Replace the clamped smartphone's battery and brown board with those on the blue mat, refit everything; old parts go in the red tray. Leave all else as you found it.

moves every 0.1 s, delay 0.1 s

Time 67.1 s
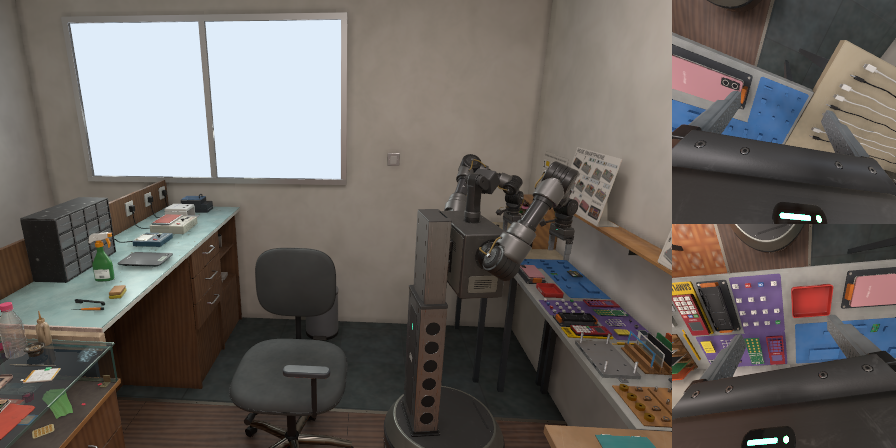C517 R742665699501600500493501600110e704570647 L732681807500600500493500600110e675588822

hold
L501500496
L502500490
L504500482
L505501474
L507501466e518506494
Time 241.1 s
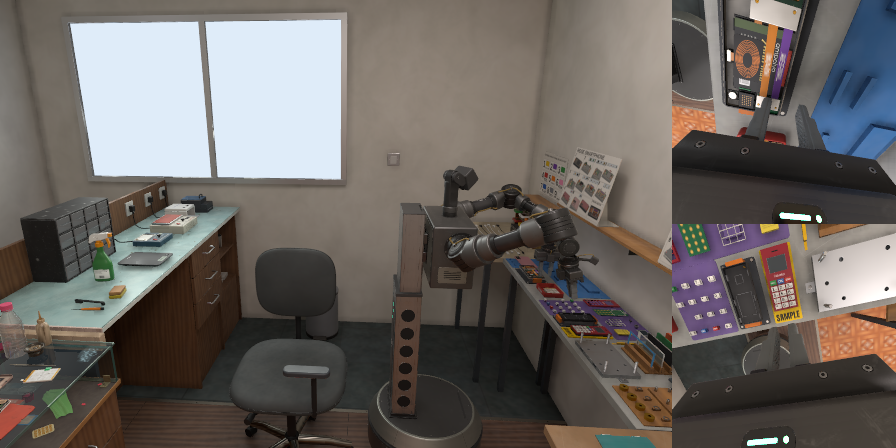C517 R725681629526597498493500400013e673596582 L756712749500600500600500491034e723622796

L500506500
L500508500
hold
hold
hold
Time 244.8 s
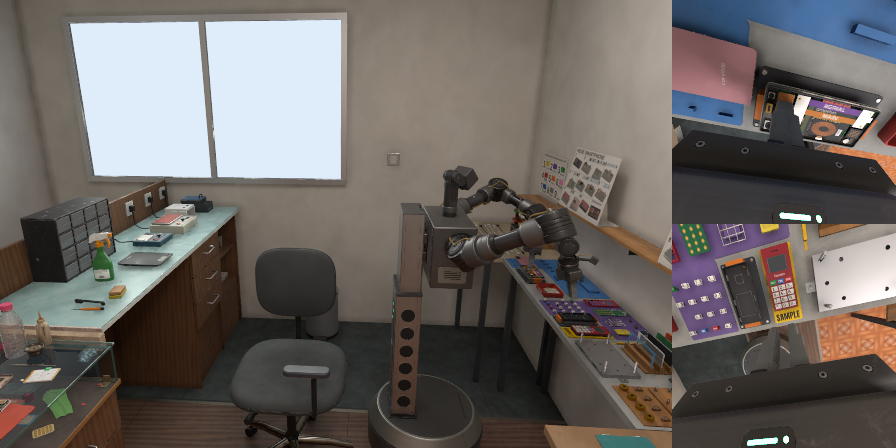C517 R725681629526597498493500400013e673596582 L752711778500600500493500400000e713618819

L500493500
L500497500500500500540
hold
hold
hold
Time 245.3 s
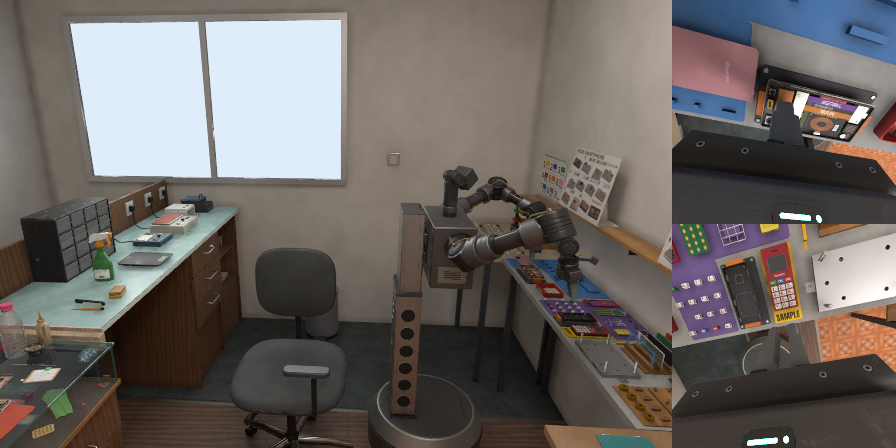C517 R724681629526597498493500400013e673596582 L751709777500600500493500400004e712617819

hold
hold
hold
hold
L501499503500495500540
L502497507500490500540
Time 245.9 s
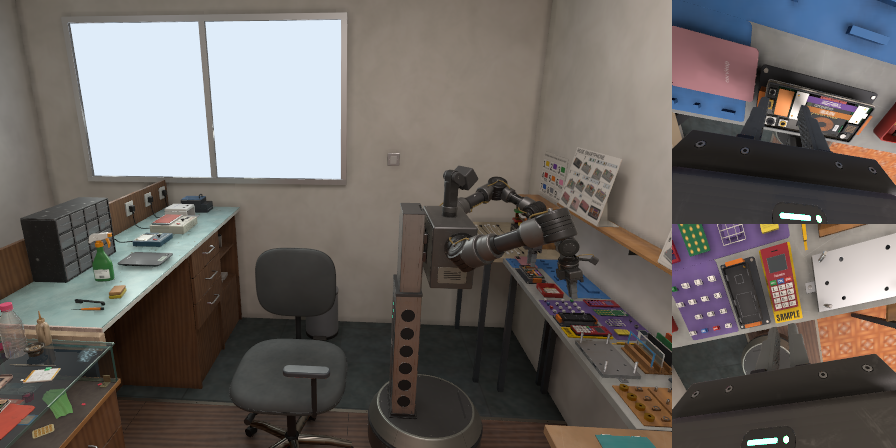C517 R725681629526597498493500400013e673596582 L751709777500600500493500400040e712617819

L503498512500483500540
L504499516500477500538
L504500521501471500500
L506500524500466500500
L506500525500463500500
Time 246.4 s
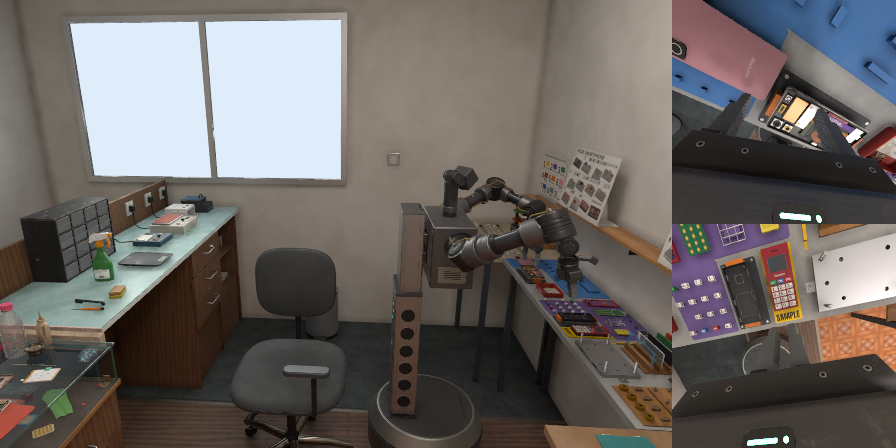C517 R725681629526597498493500400013e673596582 L753709786500600500532500405088e710619825

L506500526500462500500
L506500527501462500500e494503510
L507500527500462500500
L507499525500463500500
L506500524500465500500e495500507
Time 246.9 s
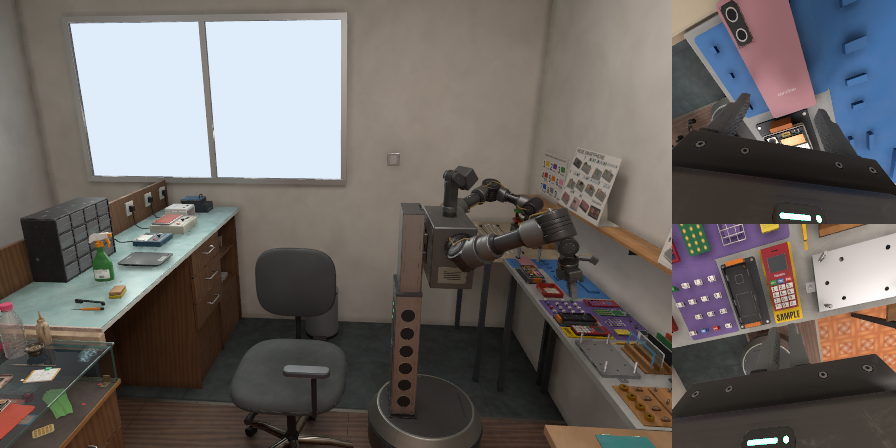C517 R724681629526597498493500400013e673596582 L757709798500600500581500442088e707622829

L505501520501471500500e497497503
L504502517500476500500e498500503
L502505511500484500500e499504503
L501508507500490500500e500505502
L501506503
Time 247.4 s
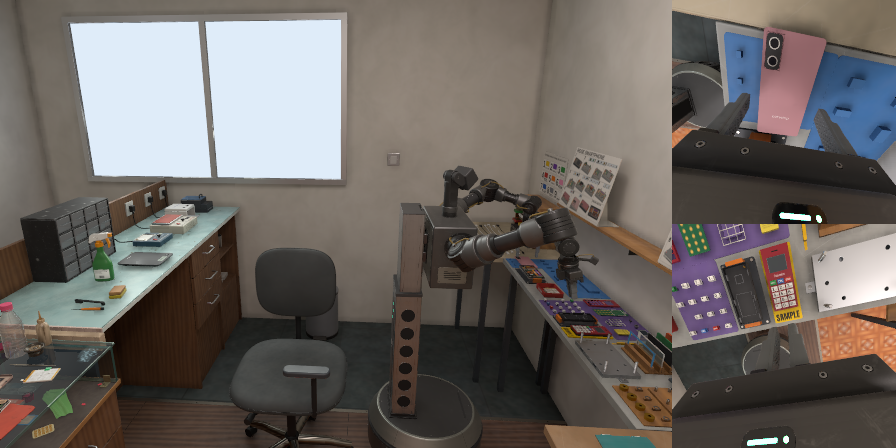C517 R724681629526597498493500400013e673596582 L759710808500600500599500488088e706623832

hold
hold
hold
hold
L500508500
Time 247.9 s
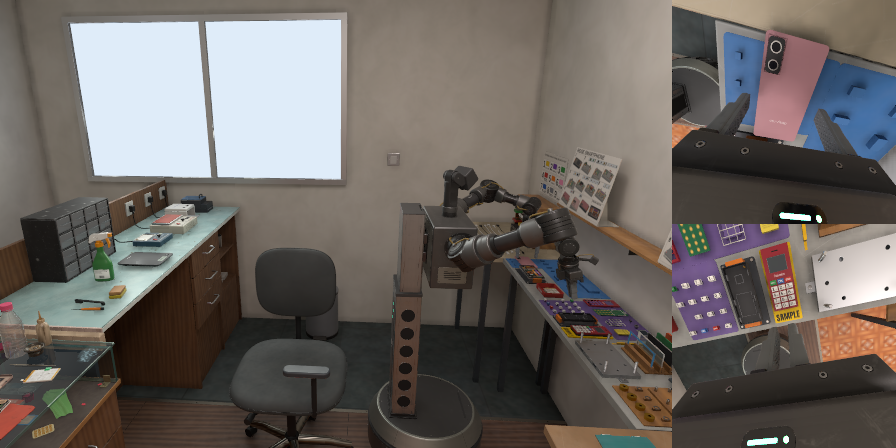C517 R724681629526597498493500400013e673596582 L759711808500600500600500491088e706623832

L500515500
L499516501
L500511500
L500506500
hold
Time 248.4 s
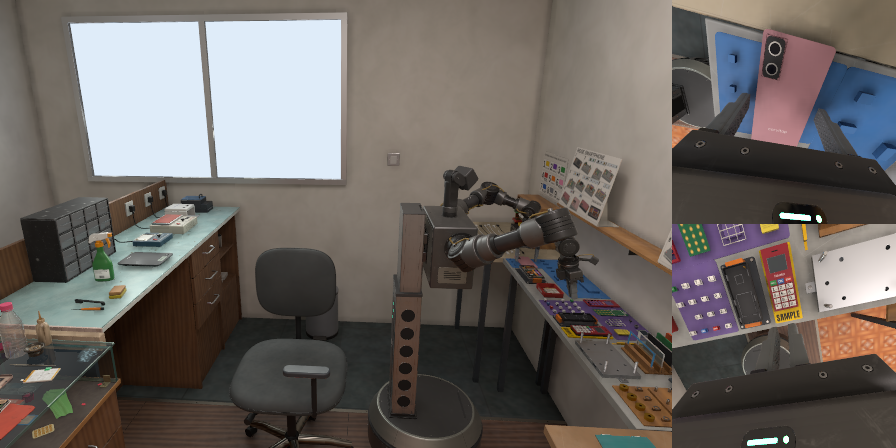C517 R725681629526597498493500400013e673596582 L759717809500600500600500491088e707627832

hold
L500499500500500500460
L500499500500500500460
L500500500500500500460
L499500500501500500490
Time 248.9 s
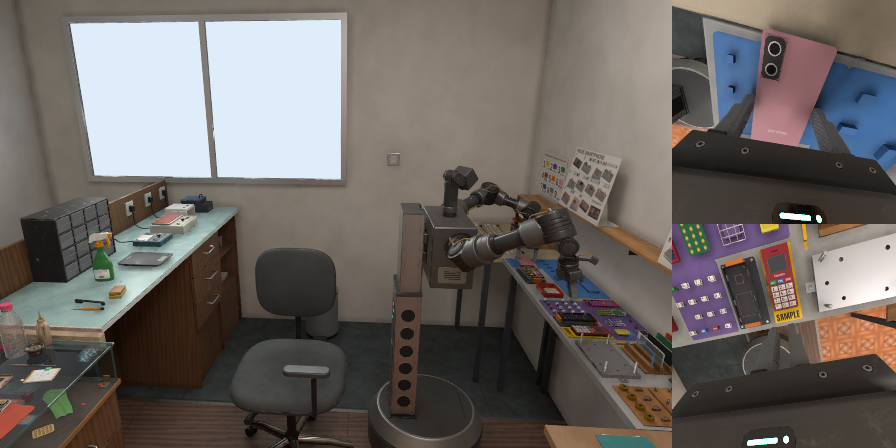C517 R725681629526597498493500400013e673596582 L759717809500600500600500491075e707627832

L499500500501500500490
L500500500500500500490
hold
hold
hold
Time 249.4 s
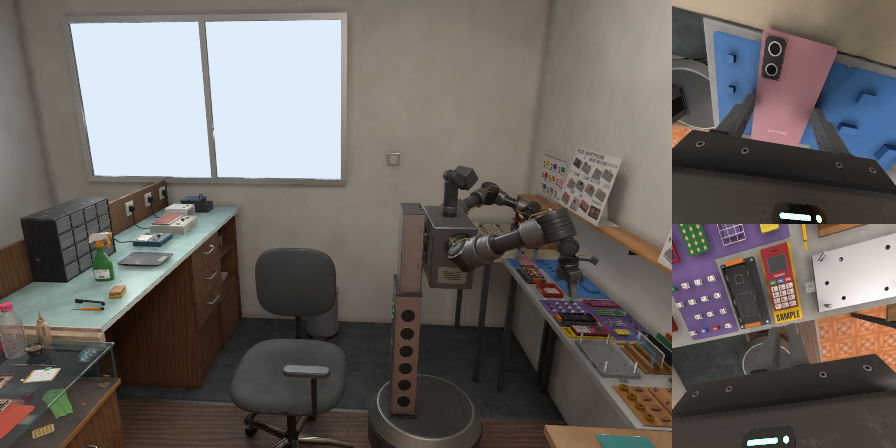C517 R724681629526597498493500400013e673596582 L759717809500600500600500491075e707627832

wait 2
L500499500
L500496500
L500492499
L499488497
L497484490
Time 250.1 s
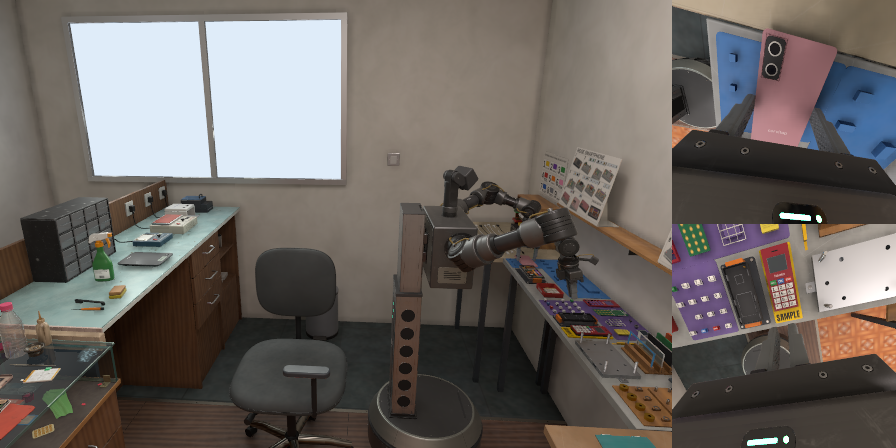C517 R725681629526597498493500400013e673596582 L759714808500600500600500491075e706625832

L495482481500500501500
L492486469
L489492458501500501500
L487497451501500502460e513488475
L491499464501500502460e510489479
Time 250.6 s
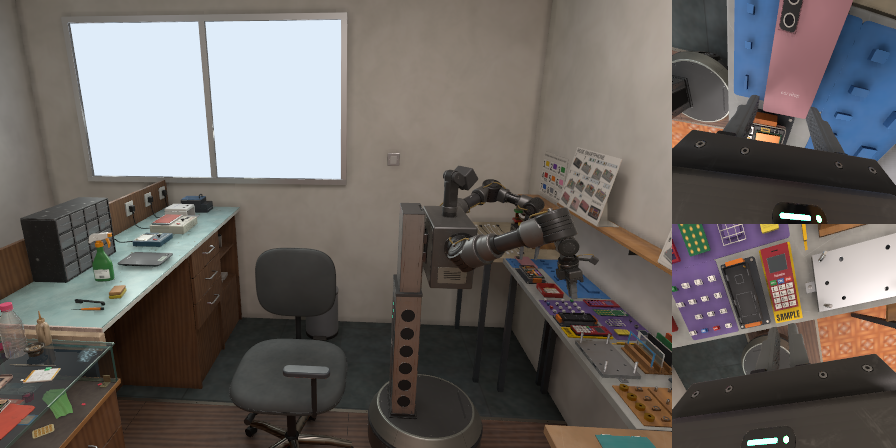C517 R724681629526597498493500400013e673596582 L755709791498600501600502491065e710621826

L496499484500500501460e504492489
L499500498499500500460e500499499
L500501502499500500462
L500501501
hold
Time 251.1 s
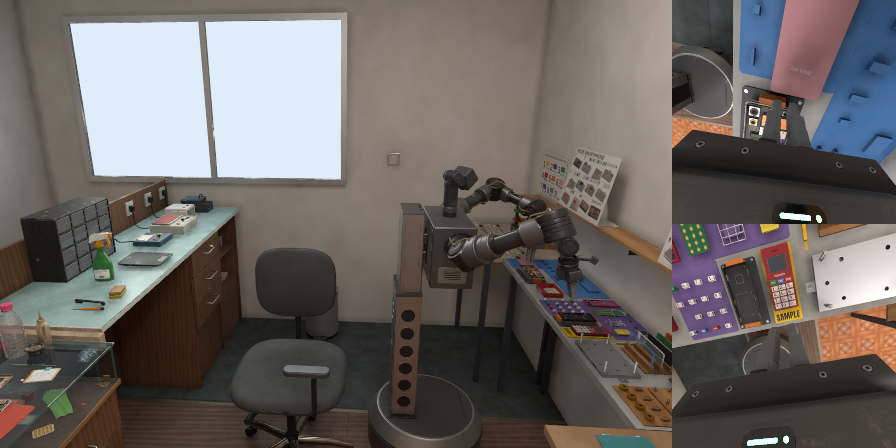C517 R724681629526597498493500400013e673596582 L754709787498600501600502491000e711619823

hold
L502500507500500500540
L504500516500500499540
L506500528500500499540
L508500535499500499540
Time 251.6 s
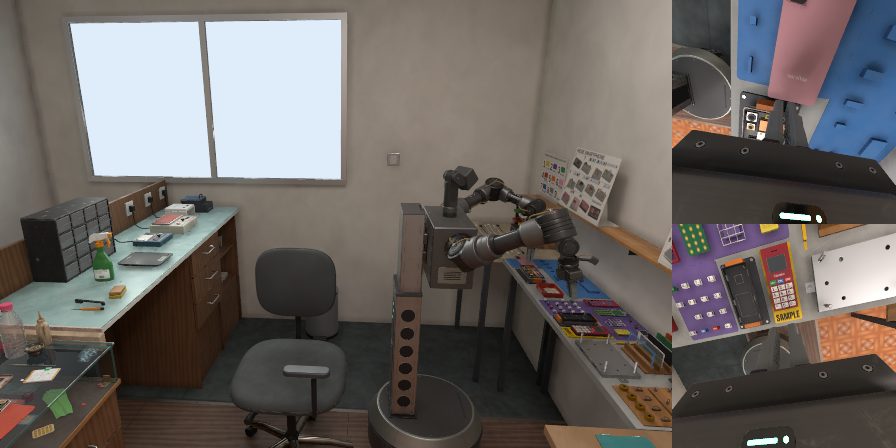C517 R725681629526597498493500400013e673596582 L755709791498600501600502491012e710619824

L509501537499500499540
L509503534500500499540
L506506525500500499540
L503507514
L502505506
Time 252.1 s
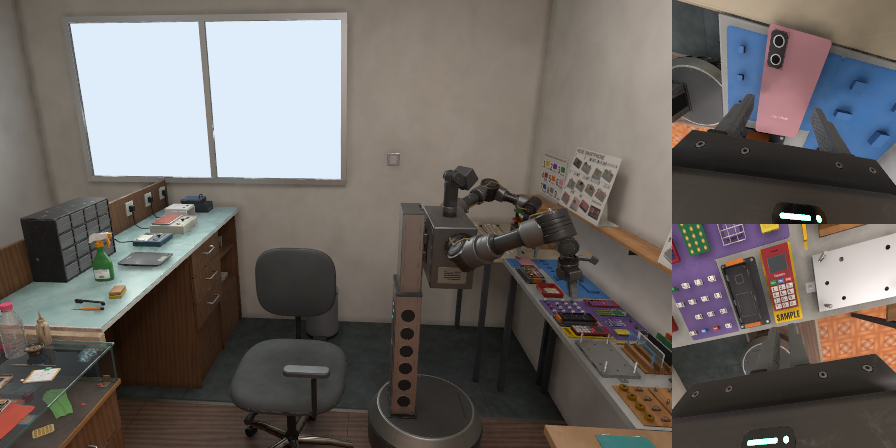C517 R725681629526597498493500400013e673596582 L759710807500600500600500491084e706622831

hold
L500500500
hold
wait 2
L500504500
L500509500
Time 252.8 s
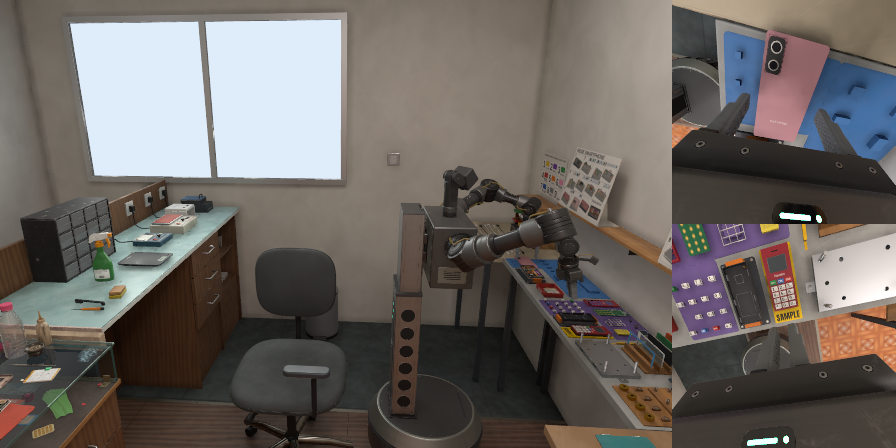C517 R724681629526597498493500400013e673596582 L759712808500600500600500491088e706623832

L500513500
L500513500
L500510500e501502499
L500506500
hold
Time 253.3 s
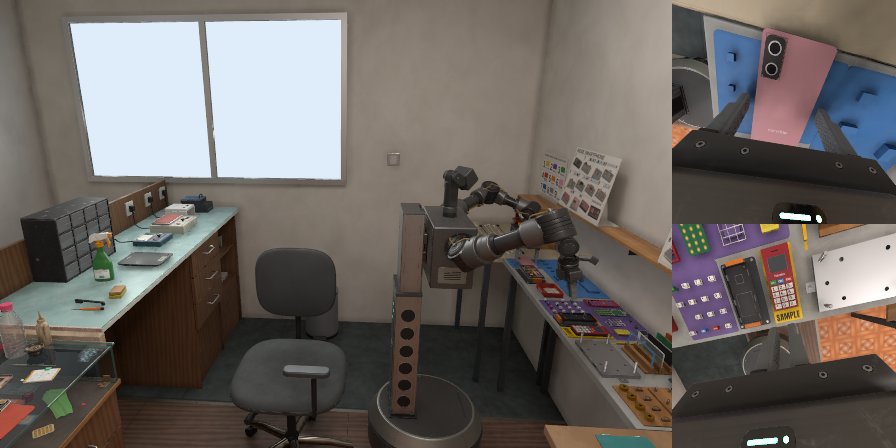C517 R725681629526597498493500400013e673596582 L759717808500600500600500491088e707625832

hold
L500500500500500500460
L500500500500500500460
L500500500500500500460
L500500500500500500460
L500500500500500500490
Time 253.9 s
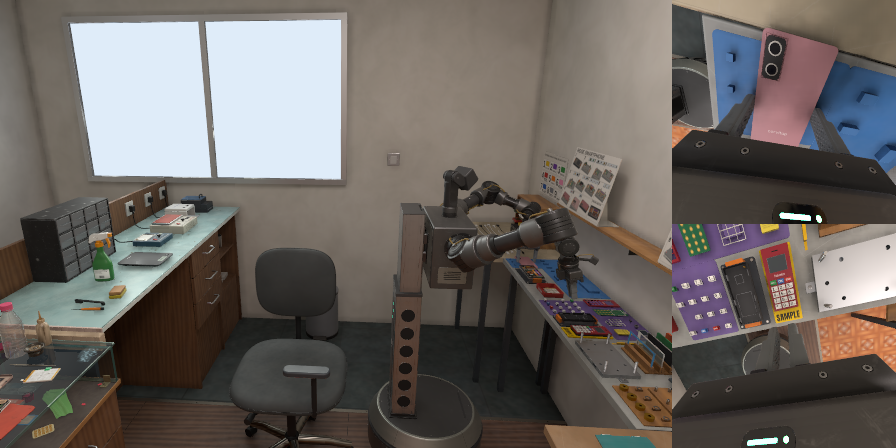C517 R725681629526597498493500400013e673596582 L759718808500600500600500491075e707625831

L499500500500500500490
L499500500500500500490
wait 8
L500498500
L500496500
L499492500
L499488498
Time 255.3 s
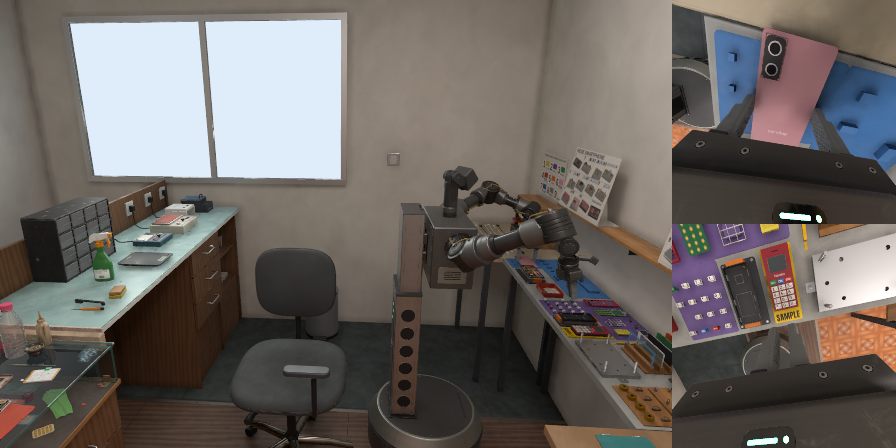C517 R725681629526597498493500400013e673596582 L759716808500600500600500491075e706624832

L497484491
L495481482
L492485468501500501500
L489491458
L488497451501500502500
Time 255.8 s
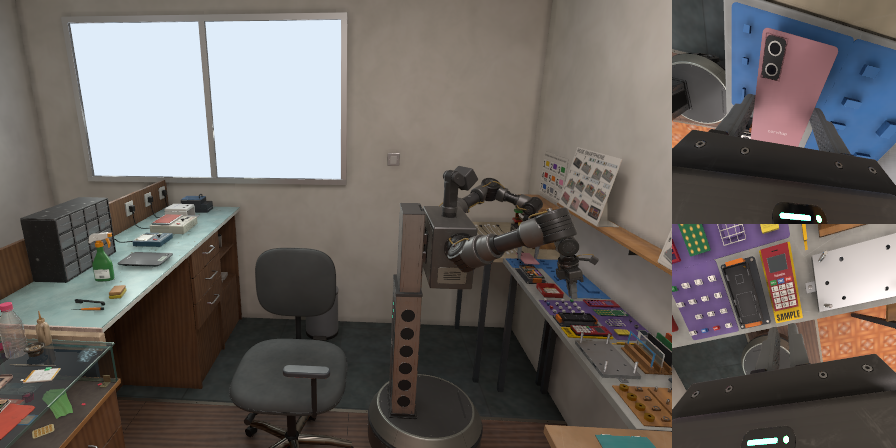C517 R724681629526597498493500400013e673596582 L756709796499600501600501491075e708620828

L487499449e515495474
L487500449501500502500e515494471
L487500452
L488501459500500502500
L491501468
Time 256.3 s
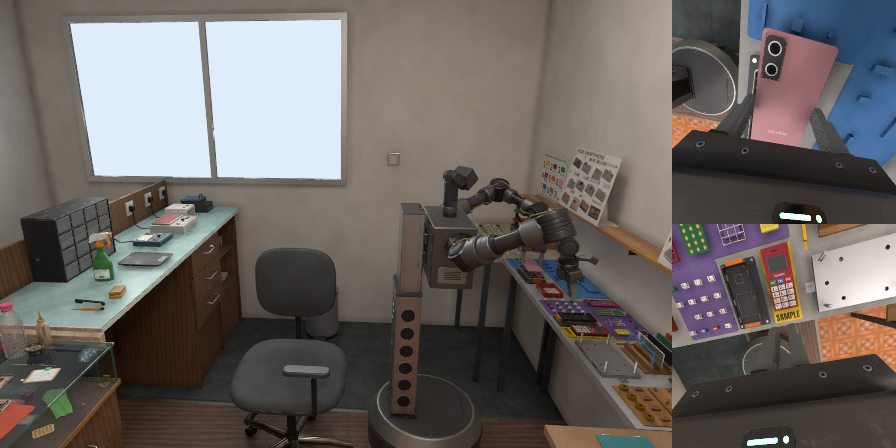C517 R724681629526597498493500400013e673596582 L750709773497600503600503492075e714619816

L494501478500500501500
L497502486
L498502493
hold
hold
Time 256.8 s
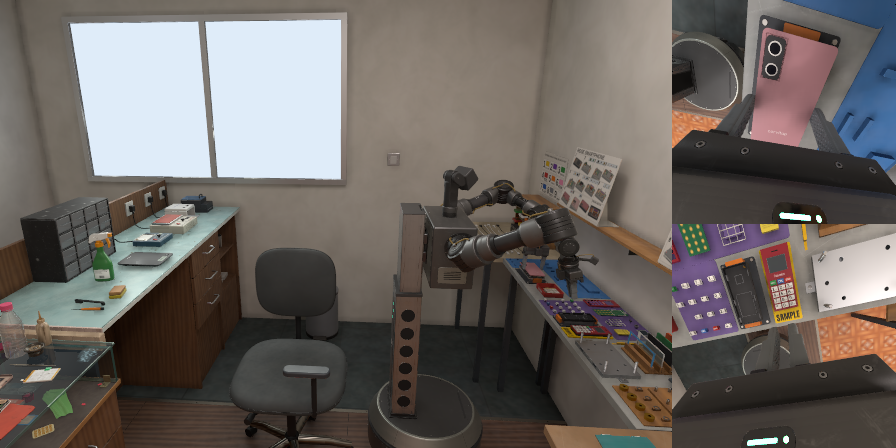C517 R725681629526597498493500400013e673596582 L748710764496600503600504492075e718619809

hold
L500503500
L500506500
L499506502
L498502503
L498501502499500499500
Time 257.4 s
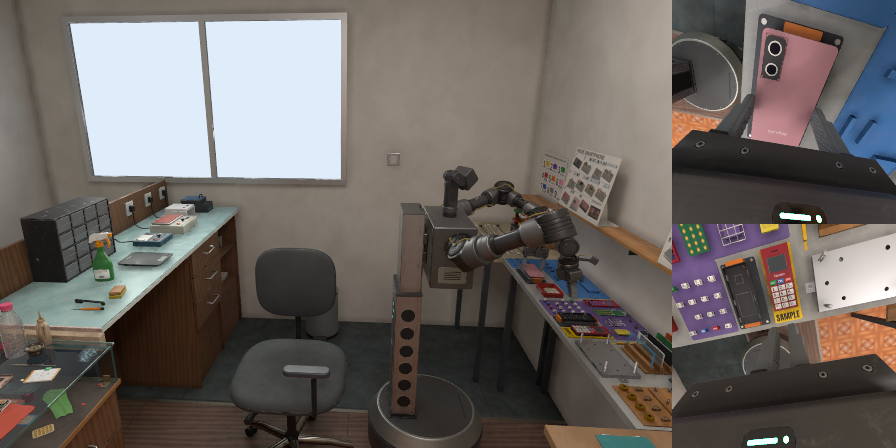C517 R725681629526597498493500400013e673596582 L747712765496600503600504491075e718621810

L499501501498500498500
L499502501498500497500
L499502500
L499501500499500499500
hold
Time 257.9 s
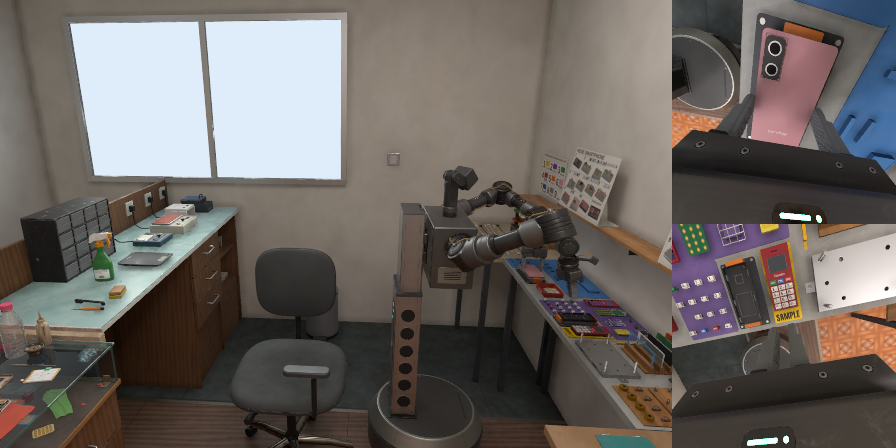C517 R725681629526597498493500400013e673596582 L747712765500600500600500491075e717621813

hold
L500502500
L500504500
L500505500
L500507500
L500509501
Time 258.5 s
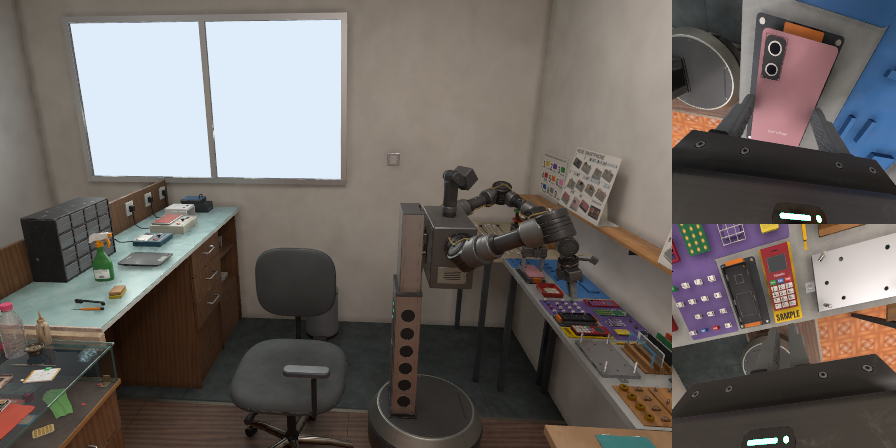C517 R724681629526597498493500400013e673596582 L747712765500600500600500491075e717622813

L500510501
hold
hold
hold
L499505501
L499501501
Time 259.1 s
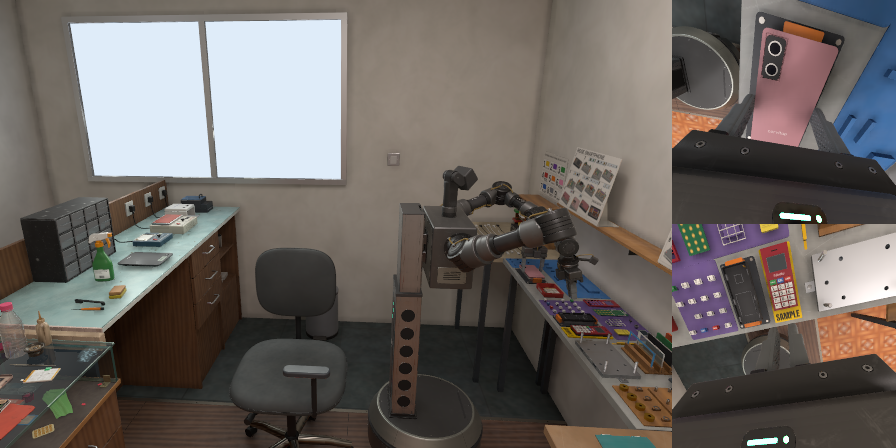C517 R724681629526597498493500400013e673596582 L748713765500600500600500491075e717622813

L499500501
L499500500500500500511
hold
hold
hold
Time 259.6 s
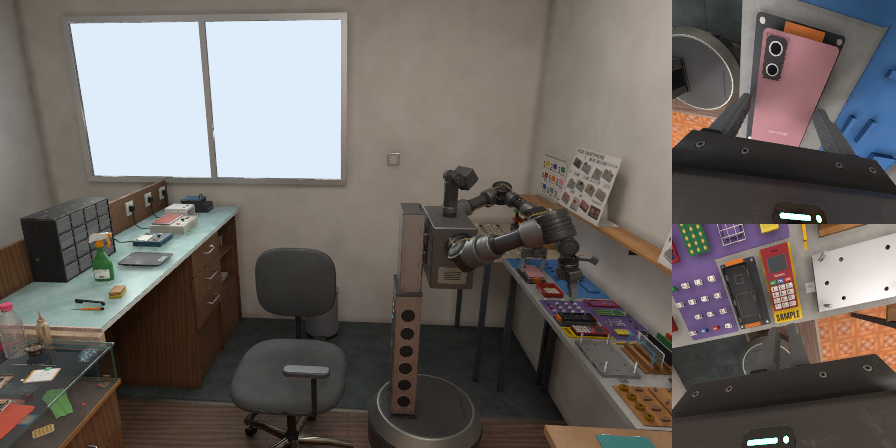C517 R724681629526597498493500400013e673596582 L747713765500600500600500491086e717622813

L501499500
L500494500
L499487500e497488499
L496478501
L492471501e491476502
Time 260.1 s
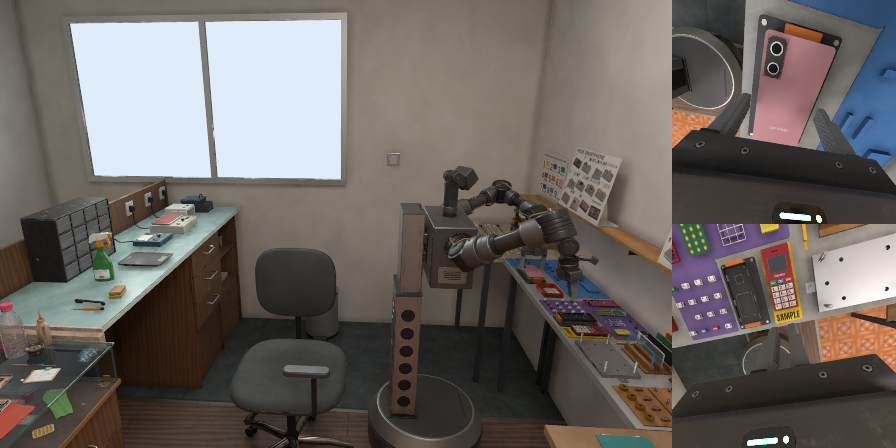C517 R725681629526597498493500400013e673596582 L747709765500600500600500491086e716620813

L486466501e486468503
L483464501
L483467502e485474505
L486471502e485473502
L490479501e488478500
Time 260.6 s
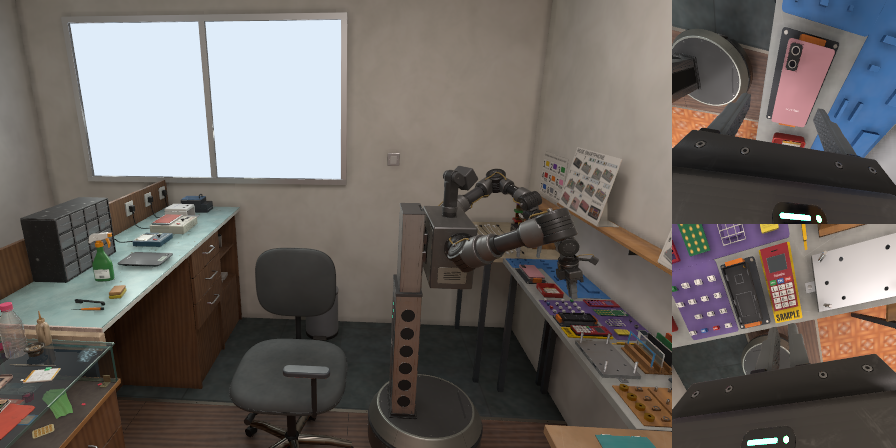C517 R724681629526597498493500400013e673596582 L739691766500600500600500491086e708603816

L493486500
hold
L499498500
hold
hold
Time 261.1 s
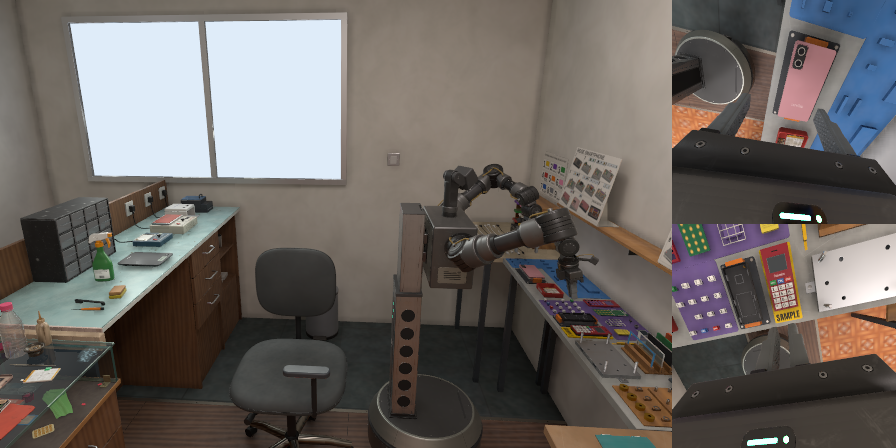C517 R725681629526597498493500400013e673596582 L738687766500600500600500491086e706600816

hold
hold
hold
hold
hold
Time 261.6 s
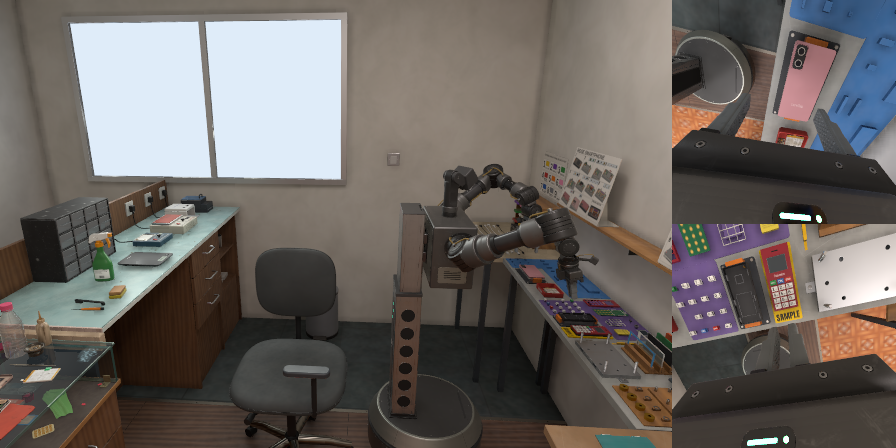C517 R725681629526597498493500400013e673596582 L738687766500600500600500491086e706600816

done
